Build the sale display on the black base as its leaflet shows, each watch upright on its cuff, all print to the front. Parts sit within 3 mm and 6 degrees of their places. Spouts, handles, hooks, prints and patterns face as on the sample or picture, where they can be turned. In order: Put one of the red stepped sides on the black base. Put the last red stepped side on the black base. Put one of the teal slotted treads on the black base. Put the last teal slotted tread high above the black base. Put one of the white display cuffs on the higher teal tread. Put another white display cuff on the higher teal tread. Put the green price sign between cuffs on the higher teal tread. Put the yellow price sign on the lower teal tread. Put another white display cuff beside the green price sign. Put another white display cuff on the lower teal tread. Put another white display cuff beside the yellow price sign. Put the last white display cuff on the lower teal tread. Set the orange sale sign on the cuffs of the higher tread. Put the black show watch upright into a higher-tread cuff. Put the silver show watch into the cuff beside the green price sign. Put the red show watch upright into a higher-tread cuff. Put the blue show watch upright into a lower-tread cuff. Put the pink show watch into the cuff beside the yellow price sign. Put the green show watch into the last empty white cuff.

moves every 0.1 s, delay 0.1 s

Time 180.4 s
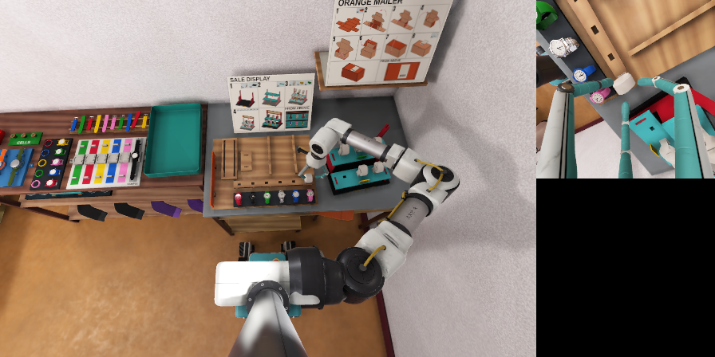C569 R550764357500600500584500554053t500467700i528516700m471516700e622670310

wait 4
R499505498
R499512498
R499522498
R499527499
R499525499
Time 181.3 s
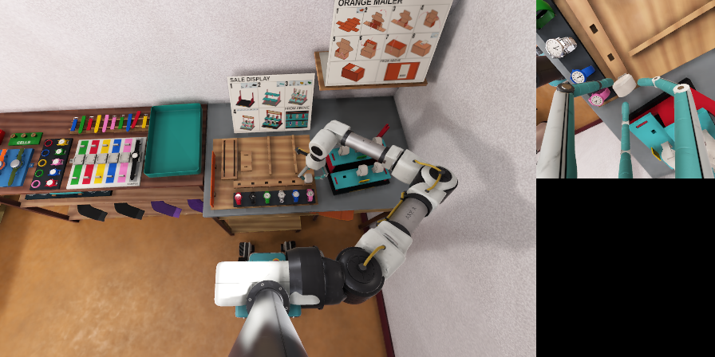C569 R550769357500600500584500554053t500467700i528516700m471516700e621673310

R500518499500500499500
R499509498
R499504498
hold
Rt500503500i497498500m503498500
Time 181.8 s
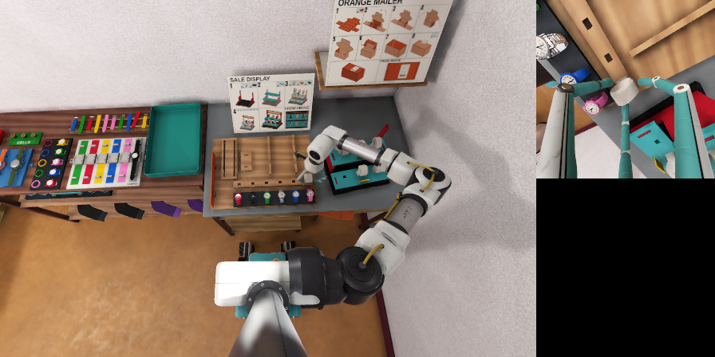C569 R550775357500600500584500554053t500467700i528516700m471516700e620675310

Rt500509500i492495500m508496500
Rt500513500i489494500m511494500
Rt500512500i489494500m511494500
Rt500504498i494497498m505497498
Rt500507497i489493496m510493496
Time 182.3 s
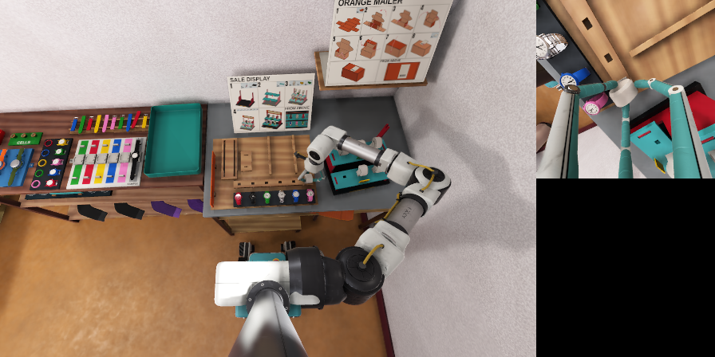C569 R550775357500600500584500554036t500477701i521513701m479513701e620675310

Rt500509496i487492494m513492494
hold
Ri488493496
Rm512492496
hold
Rt500510497m513492496
R499498499i487493496
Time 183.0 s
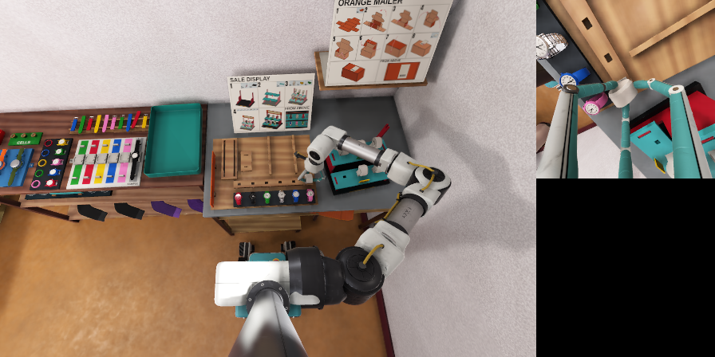C569 R550776357500600500584500554034t500477699i520512699m479512699e620675310

R499493499
R499488499
R499483500
R500481499500501500500
R502483498500506500500
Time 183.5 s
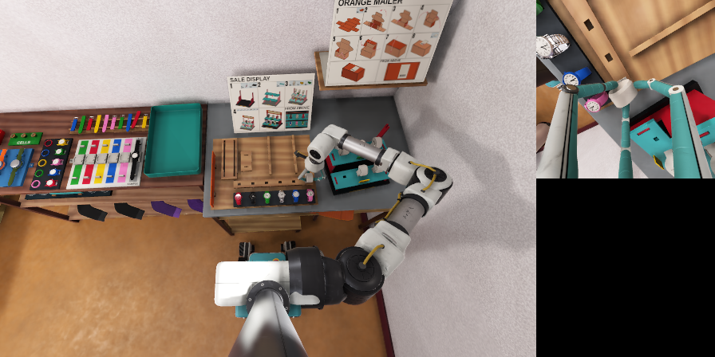C569 R550772357500600500584500554034t500477699i520512699m479512699e621674310

R506485497500511500500
R512485495500521500500
R517483494501529500500
R522481492501536500500
R524479491501541501500
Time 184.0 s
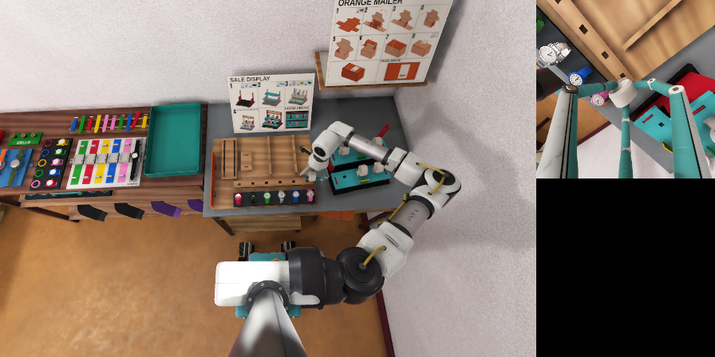C569 R554766356500600500594500535034t500477699i520512699m479512699e625671306

R524478491500543501500e520488475
R523479490500544501500t500509498i488492496m513491496e518487476
R522480491500544500500
R521482492500544500500
R520484494500545500500
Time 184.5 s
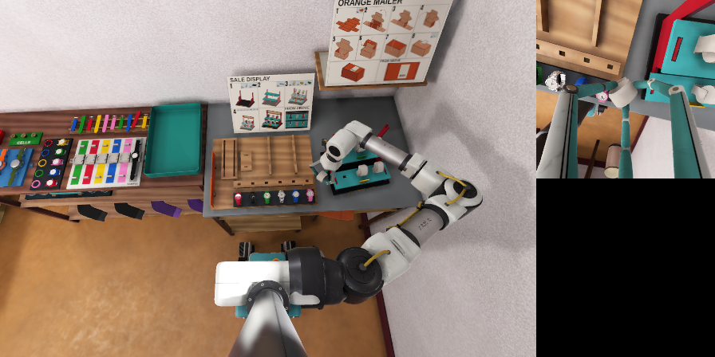C569 R565757352499600501594501467034t500476699i520511699m479512699e633666295

R520486496500545501500
R520490498500545501500
R519493499501544501500
R519498501500544501500
R519501502500544501500
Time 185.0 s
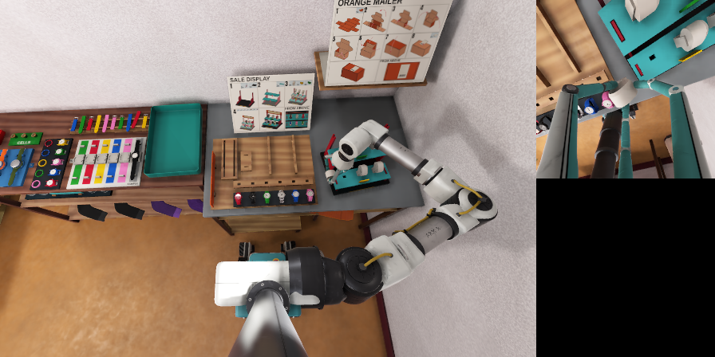C569 R574752352499600502553502415034t500476699i520511699m479512699e637665288

R519503504500544501500
R519505504501544501500
R520507505501544501500e505497489
R521508505500544502500
R521509506500544502500
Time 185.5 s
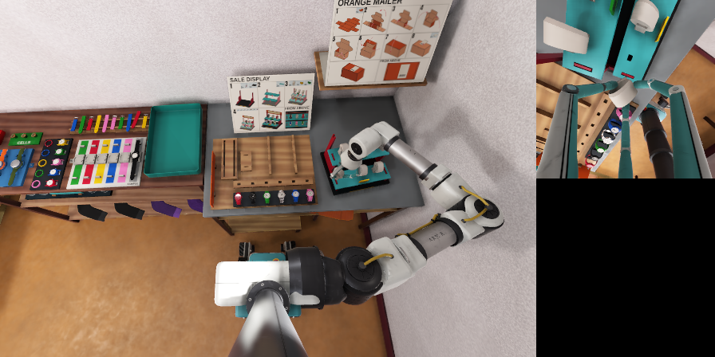C569 R583755354499600503490503401034t500476699i520511699m479512699e639664283

R522511506500544502500
R520511506500541502500
R519510505500537501500
R514509504500528501500i487493496m512490496
R509508502501519500500
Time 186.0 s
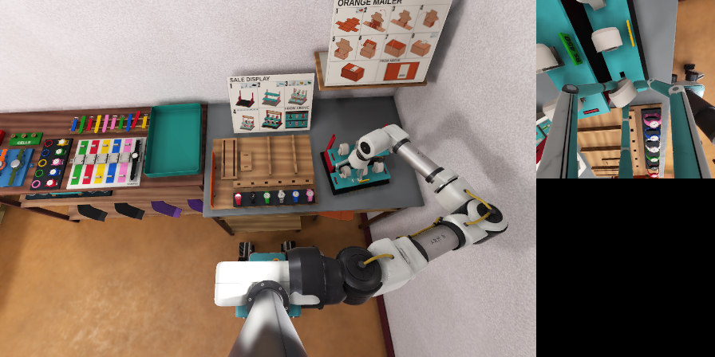C569 R592760357498600504434501425034t500476699i520511699m479512699e640665281

R504507501501510500500
R501507499
R499506499500501500500
R499503499i489493496m514492495
hold
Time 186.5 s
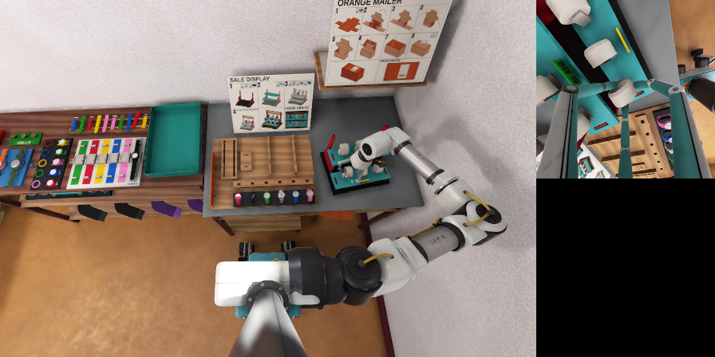C569 R594764357498600505425502434034t500476699i519512699m479511699e640666281

hold
hold
hold
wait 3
R498500499
R498501499
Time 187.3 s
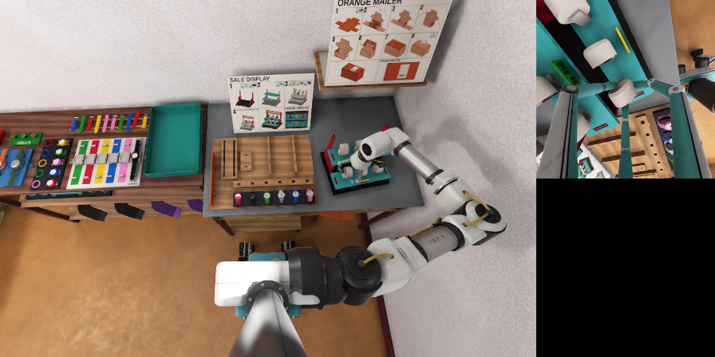C569 R594764357498600505425502433034t500476699i520511699m479512699e640666281

R498503499501500499500
R499503499
R499504499i488492496
R499505499m512491495
R499506499
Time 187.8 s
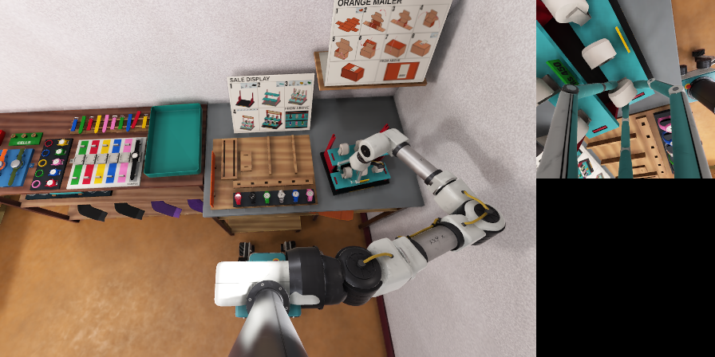C569 R594766357499600505425503434034t500476699i520511699m479512699e639667281

R499506499
R499504499
hold
hold
hold
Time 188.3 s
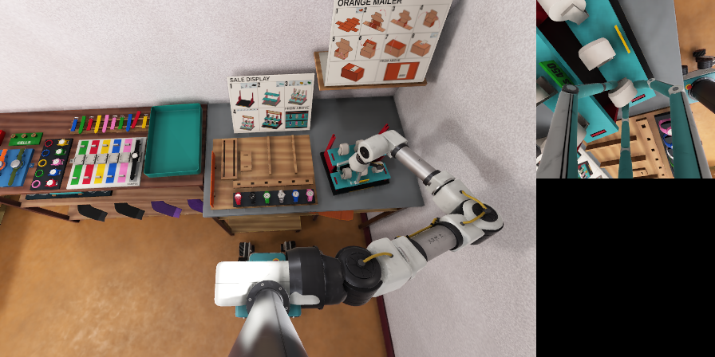C569 R594768358499600505425503433034t500476699i520511699m479511698e639667281

hold
Rt500505499i494496499m506495499
Rt500499500i500500501m500500501
Ri501500500m499500500
Rt500499500i501501500m499501500
Rt500498500i502501499m499501499
Rt500497500i502501500m498501500
Rt500497500i503501500m497501500
Rt500498500i503502500m498501500
Rt500498500i503502500m498501500
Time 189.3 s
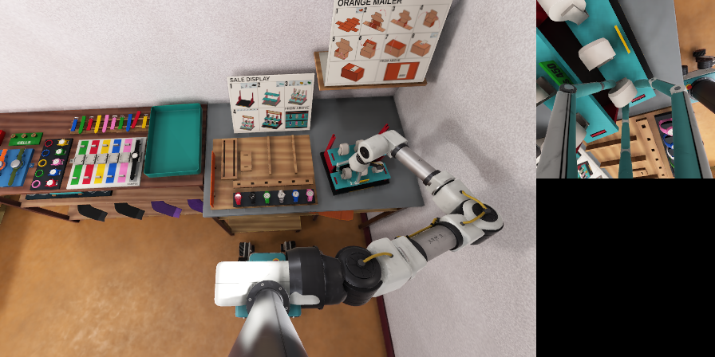C569 R594768357499600505425503433043t500471699i524513699m475514699e639667281

hold
Ri501501500
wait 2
R499495499
R499490498
R499482498
R498475497
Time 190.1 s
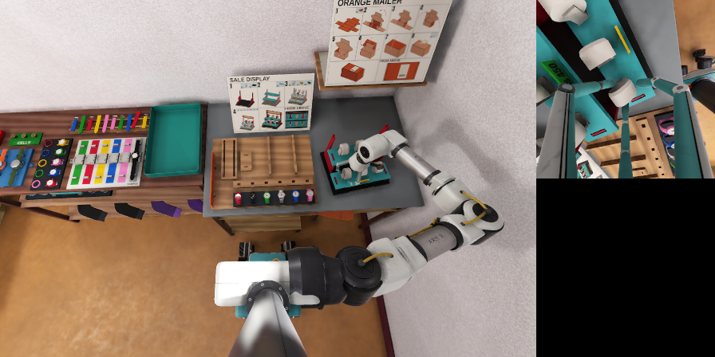C569 R594766357499600505425503434047t500470699i526515699m474514699e640666281

R495472498
R490472498500501500500t500502500i498499500m502500500
R478474499500503500500t500508500i493496500m506497500
R465476500499505500500t500502500i497499500m502499500e495497515
R452479501499507500500t500506499i492496498m507496499e489499527
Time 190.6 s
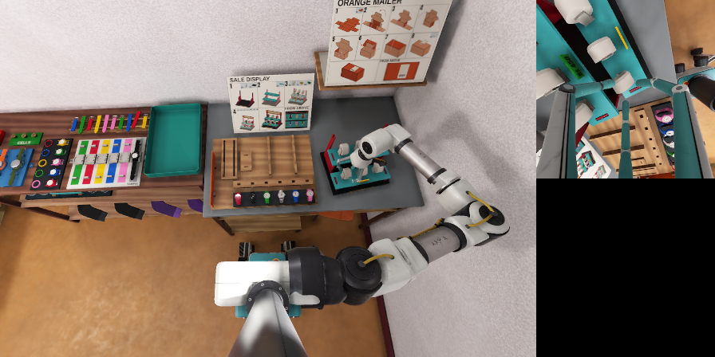C569 R590755357499600506424503435038t500475699i522513699m478513699e639664282

R442483502499508500500t500503500i497499500m502499500
R436487502499508500500i497498501m503498501
R434490501499508501500t500499501i501500501m500500501
R433493501499508501500t500504499i494496498m506496498
R433496501499508501500t500502500i499500500m501499500
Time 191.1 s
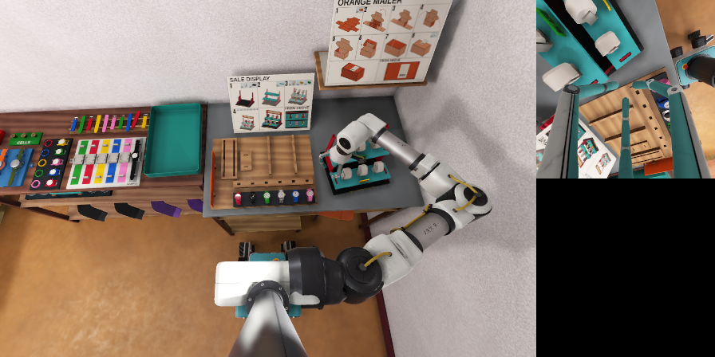C569 R565749358499600504417502444031t500477699i519511699m481511699e631666299

R432498501499508500500t500503499i497498499m503498499
R432500501499508500500t500505498i493496498m507496498e462510543
R432501500500508500500t500499501i502501501m499501501e460508541
R433503500500507500500e457508539
R433504499500507500500
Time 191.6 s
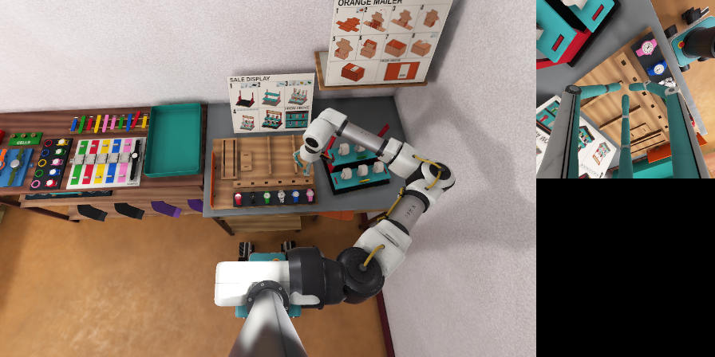C569 R539749359499600503411501454017t500483698i512507698m488507698e617670315

R433505500499507500500
R433506500499507501500
R433506500500507501500
R434507499500507501500
R434507499500507500500
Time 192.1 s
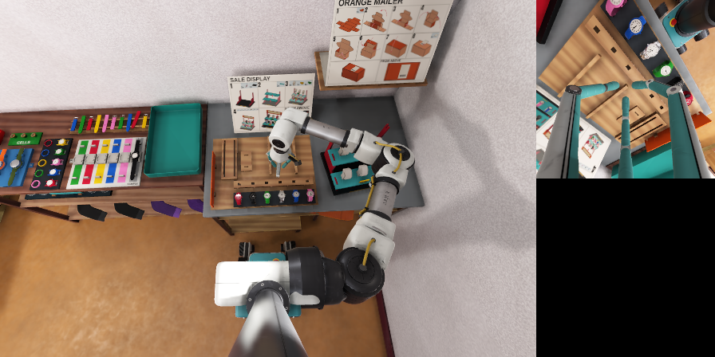C569 R508752359499600502407500464028t500479700i518510700m483510700e591676332

R433508499500508500500
R433508499500508500500
R433508498500508500500e440508512
R434509498500507500500e440506509
R434509498500507501500e440506505
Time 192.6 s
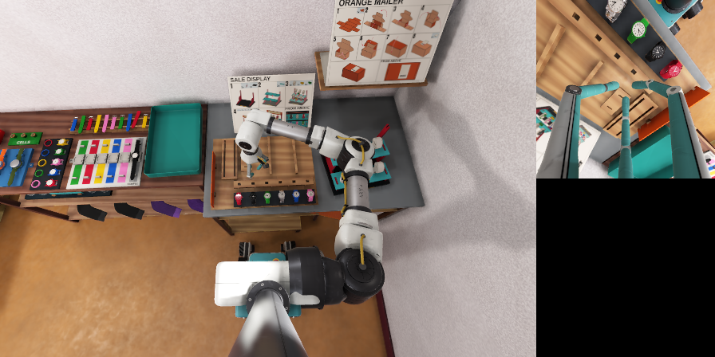C569 R480756359500600501403500475028t500479700i518510700m483510700e564680339

R434509498500508501500e439507501
R434510498500508501500e438507497
R435510498500508500500e436505494
R438510498500508500500
R444509497500507500500
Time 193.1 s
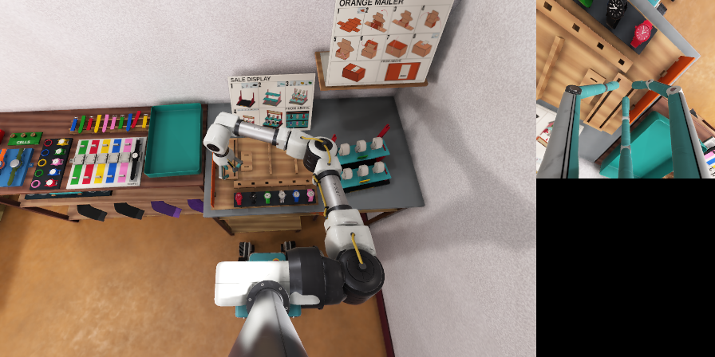C569 R453761359500600500401500487028t500479700i518510700m483510700e536682338

R453508497500506501500
R463507498501505501500
R475506499501504501500
R484506499
R492506499500501500500
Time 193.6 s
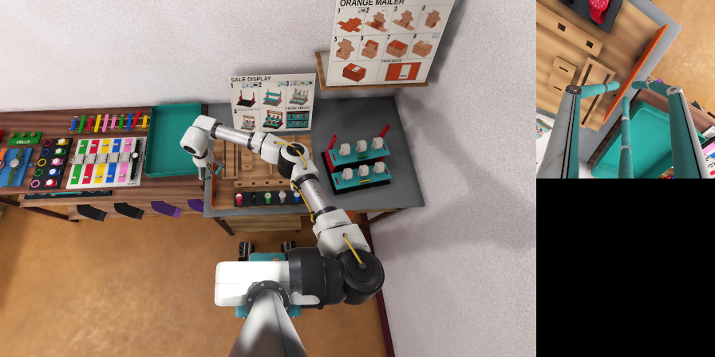C569 R436764358500600500400500495028t500479700i518510700m483510700e521683334

R497507499
hold
hold
hold
hold
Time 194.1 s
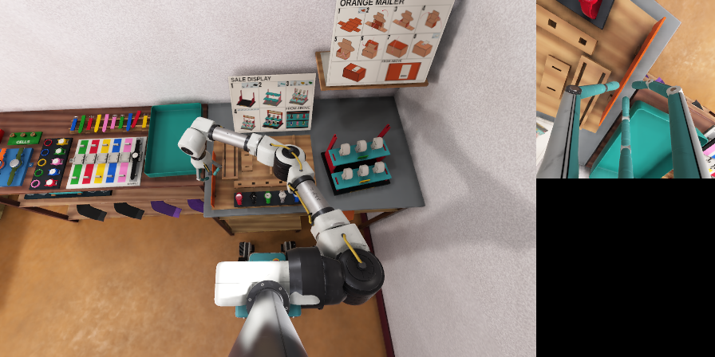C569 R435767358500600499400500496028t500479700i518510700m483510700e520684333

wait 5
R500500499
hold
hold
R500504498
R501509498
R501517498
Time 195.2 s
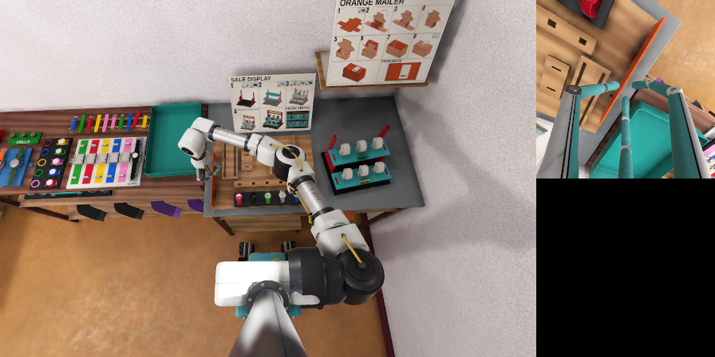C569 R435767358500600499400500495028t500479700i518510700m483510700e520684333

R500521498
R500520498
R499514499
R499508499
hold
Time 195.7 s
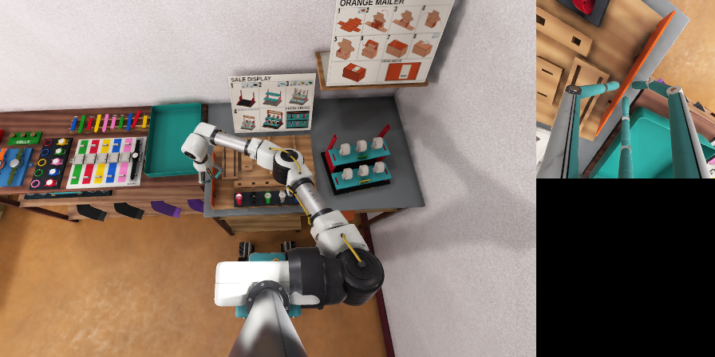C569 R435775358500600499400500495028t500479700i518510700m483510700e519687331

hold
Rt500504500i497498500m503498500
Rt500506500i495497500m504497500
Rt500506500m505497500
Rt500506500i495497500m505497500
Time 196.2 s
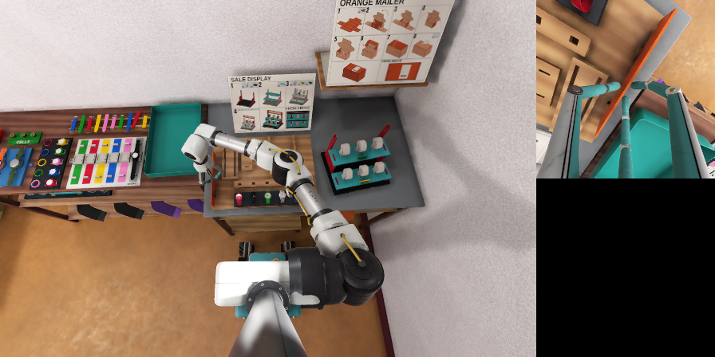C569 R435776358500600499400500495019t500484700i514508700m486508700e519688331

Rt500506500i495497500m505498500
Rt500506500i495497500m505498500
Rt500506500i495497500m505497500
R500499499t500501500i495497500m504497500
Ri494497499m501499499
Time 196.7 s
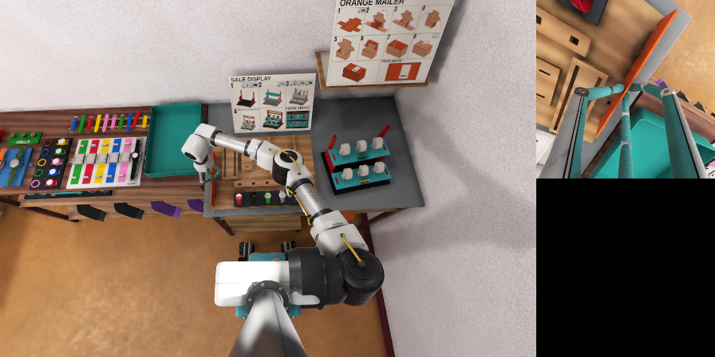C569 R435776358500600499400500495005t500491701i508505700m492505700e519688331

Rt500504499i497498499m503498499
Rt500511496i494495496m508495496
Rt500515495i486491493m515491494
Rt500516494i482488491m517489492
hold
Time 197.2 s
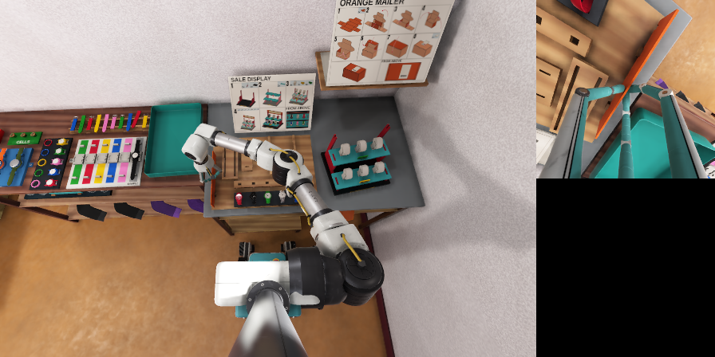C569 R435776358500600499400500495001t500492700i505504699m495504699e519688331

Rt500516494i484489492
hold
hold
R500493499
R500487499
R500480499
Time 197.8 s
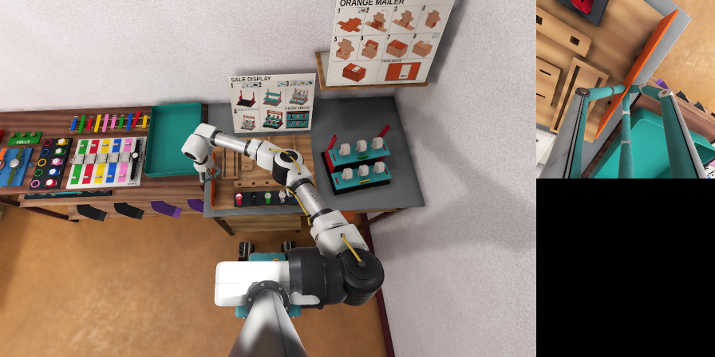C569 R435775358500600499400500495000t500493700i504504699m495504699e519688331

R501477499
R507477500500498500500
R516478501500496500500
R530476503500492500500
R542472505500488500500
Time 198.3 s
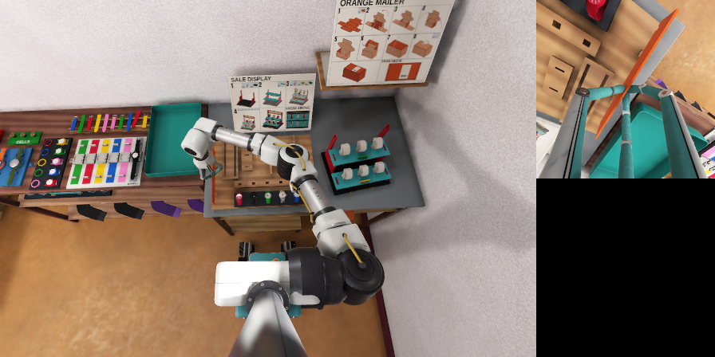C569 R440765358500600500400500491000t500493700i504504699m495504699e526683335

R555467509500484500500
R565463510499481500500
R571461512499479499500
R574462512499477499500
R574464513499476499500
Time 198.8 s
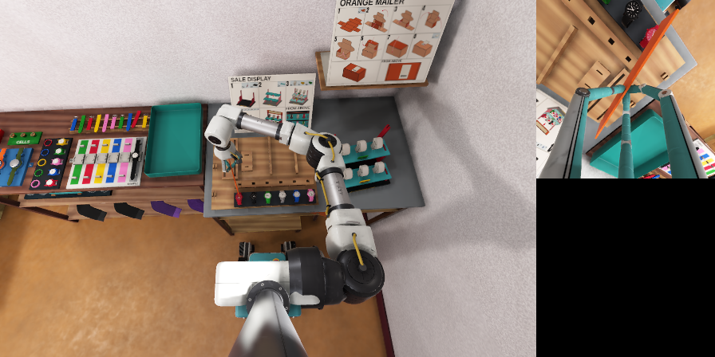C569 R463752363499600500405499467000t500493700i504504699m495504699e547678340

R574465513499476499500
R574466514499476499500
R574468514499476499500
R574470515499476500500
R575471515499476500500
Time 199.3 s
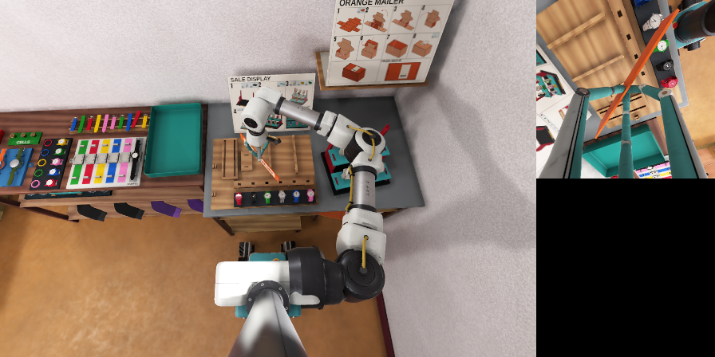C569 R499736369500600499426499433000t500493700i504504699m495504699e582667338

R576472516499476500500
R576474516499475499500
R577476517499475499500
R577477517499476499500
R578479518499476500500
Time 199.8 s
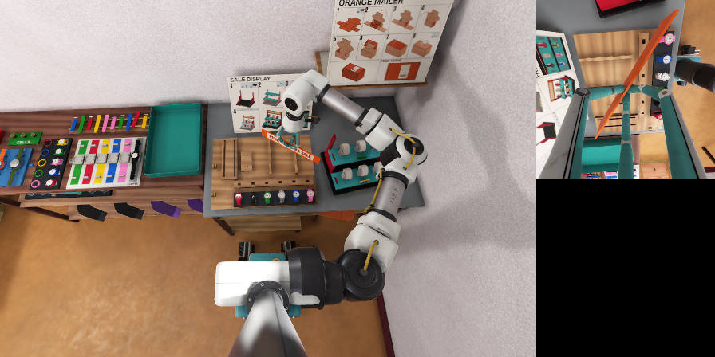C569 R532726377500600497454498411000t500493700i504504699m495504699e604661327

R578481519499476500500
R578484519500477500500
R578486519500477500500
R579488519500478500500
R579490520500478500500
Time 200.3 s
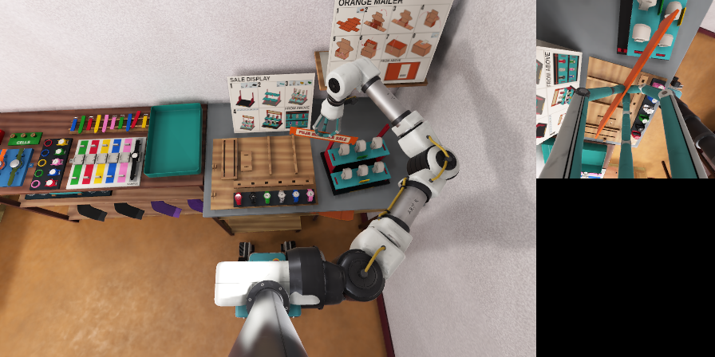C569 R566719386500600496487496401000t500493700i504504699m495504699e618657316

R578493520500479500500
R576496520500480500500
R570500518500483499500
R561503516500486499500
R546505512500490499500
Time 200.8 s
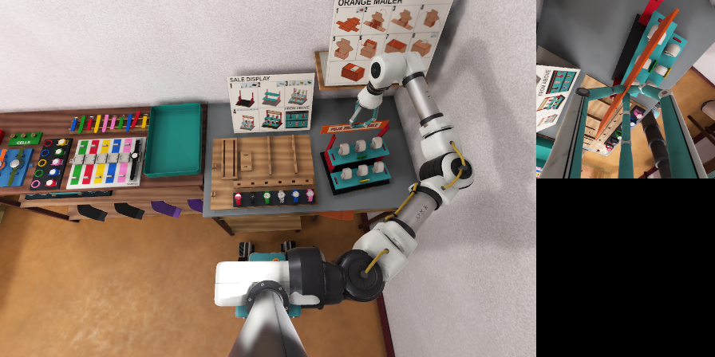C569 R595718394500600496513496401000t500493700i504504699m495504699e622656312

R531506508500493500500
R516508504
R506509501
R501506499501500499500
hold
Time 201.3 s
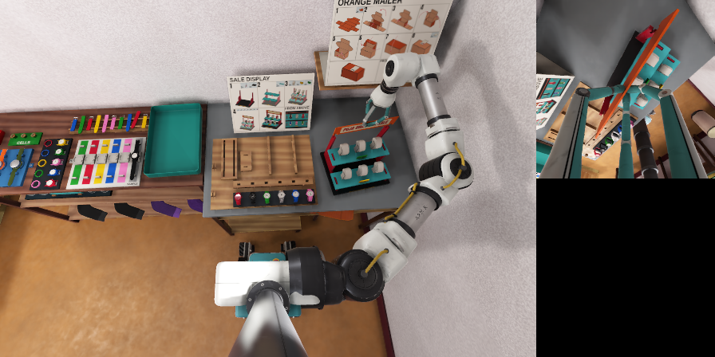C569 R606722397500600495521495402000t500493700i504504699m495504699e621656312

hold
hold
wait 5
R497498498
hold
hold
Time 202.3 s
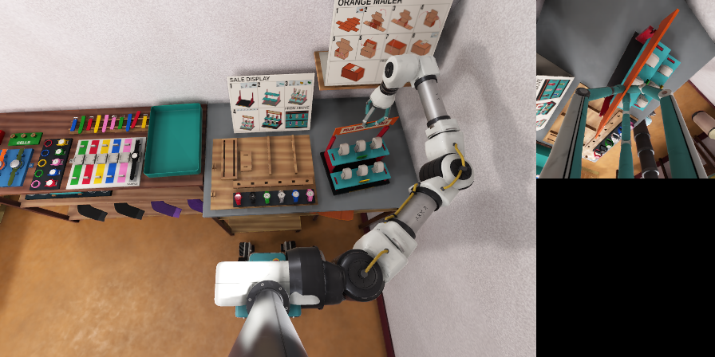C569 R606723397501600496520496402000t500493700i504504699m495504699e622657311

hold
hold
R498499499501500500500
R497500499502500501500
R497502499503499501500
R498503499
